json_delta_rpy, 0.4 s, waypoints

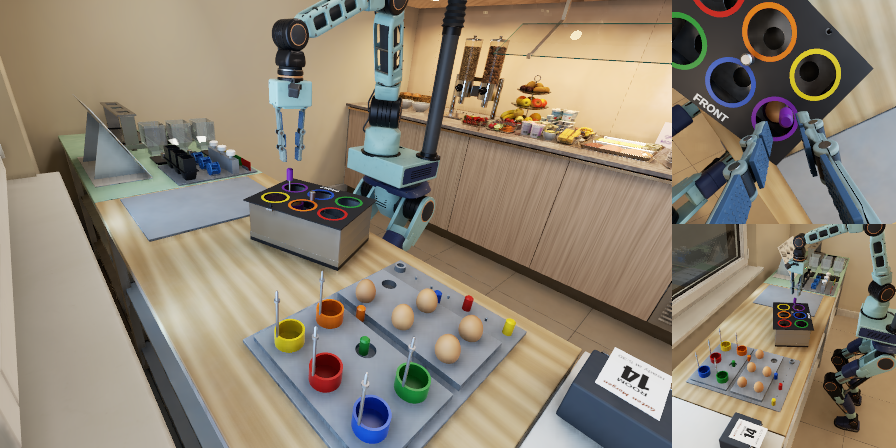R 487 79 238, 0 1 -100, 98 -22 -1, 30. Base. Camera 1002 843 491, -60 -66 -45, -76 65 7

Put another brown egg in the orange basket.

{"arm": {"position": {"x": -0.1, "y": 0.5, "z": -0.2}}, "base": {"forward": 0.0, "left": 19.9, "turn_left": 0.0}}
